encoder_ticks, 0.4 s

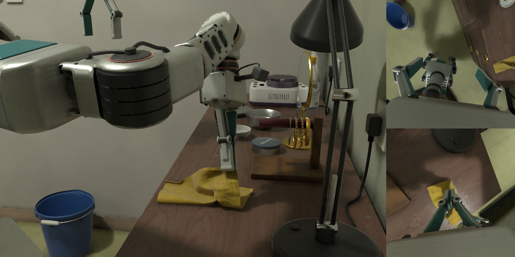R joints 100 75 -77 104 153 -163 169, 477 -576 85, -22 -31 -93, -90 -30 31, 2. L joints 143 -3 -92 73 -94 120 -144, 488 -78 304, 0 0 -100, 0 -100 0, 144. Torso joints 174. Camera -82 -1108 397, 63 72 -30, 75 -66 -1
3183,2897,1170,3235,3794,192,3973,2,3670,2015,1001,2873,980,3415,412,144,174

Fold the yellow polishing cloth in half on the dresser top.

3195,2790,1047,3223,3615,213,3804,0,3669,2015,1000,2874,981,3414,413,144,174
